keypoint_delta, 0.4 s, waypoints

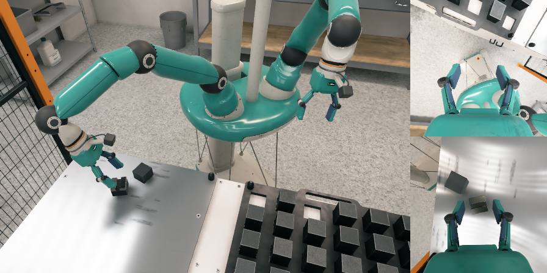R -276 666 528, 47 88 -4, -8 0 -100, 59. L 301 526 617, -10 98 -17, -99 -10 -3, 74. Camera 747, -1 70 72, 100 1 0

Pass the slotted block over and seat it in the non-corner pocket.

R465524487486500535516500505 L500500500500500500500500500
